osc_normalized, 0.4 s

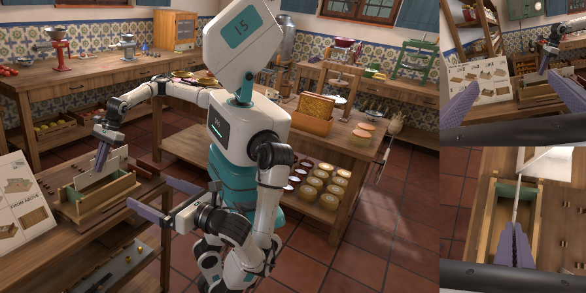R 555 -199 156, 35 25 -90, 59 -81 0, 3. L 420 257 349, 56 -82 -9, -82 -57 -2, 128. Base. Camera 539 938 853, -36 -81 -46, -93 35 10

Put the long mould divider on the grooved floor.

[-0.007, -0.002, -0.100, 0.016, -0.035, 0.003, 1.00, 0.000, 0.000, 0.000, 0.000, 0.000, 0.000, -1.00, 0.000, 0.000, 0.000]
